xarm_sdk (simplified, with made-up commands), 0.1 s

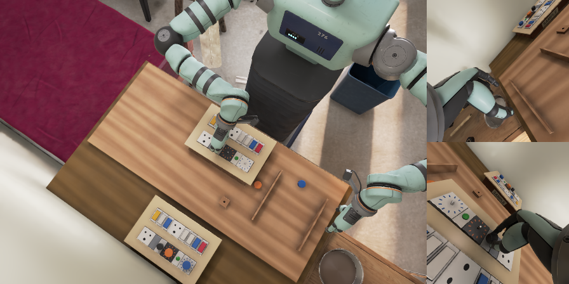R 496 -59 90, 1 1 -100, 100 0 1, 5, tips 7 27 104, 14 52 105, 6 36 62. L 513 350 170, 0 0 -100, -100 1 0, 36, tips 13 -6 104, 13 -73 105, 5 -37 63. Base. Camera 708 57 1107, -20 -13 -97, -55 83 0
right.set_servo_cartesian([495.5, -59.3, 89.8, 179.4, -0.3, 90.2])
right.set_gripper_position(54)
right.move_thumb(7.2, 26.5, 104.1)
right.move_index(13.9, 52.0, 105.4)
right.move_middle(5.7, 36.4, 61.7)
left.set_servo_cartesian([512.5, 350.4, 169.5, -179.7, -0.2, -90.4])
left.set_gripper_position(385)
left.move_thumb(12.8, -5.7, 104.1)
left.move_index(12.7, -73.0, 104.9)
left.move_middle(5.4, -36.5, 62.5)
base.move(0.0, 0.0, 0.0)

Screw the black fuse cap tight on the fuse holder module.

right.set_servo_cartesian([494.9, -59.0, 90.4, 179.5, -0.4, 90.1])
right.set_gripper_position(0)
right.move_thumb(13.8, 28.1, 103.1)
right.move_index(13.0, 49.9, 104.4)
left.set_servo_cartesian([512.2, 350.4, 169.7, -179.7, -0.2, -90.4])
left.set_gripper_position(383)
left.move_thumb(13.0, -5.6, 104.1)
left.move_index(12.6, -73.1, 104.9)
left.move_middle(4.6, -36.5, 62.6)
